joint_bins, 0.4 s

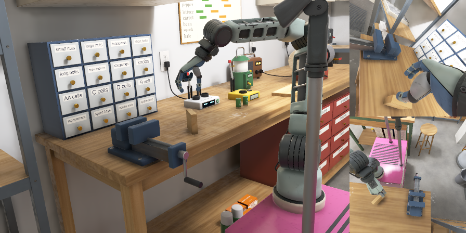R joints -102 -32 -37 117 -38 57 34, 561 187 1084, 0 1 -100, 75 67 1, 44, tips 13 11 104, 20 67 105, 5 68 105, -9 34 56, -18 33 50. Camera -209 1008 1297, 70 -67 -27, -70 -71 -7

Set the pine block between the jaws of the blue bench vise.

114 100 95 145 120 114 86 139 128 128 128 128 128 128 128 128 128 128 128 128 128 128 128
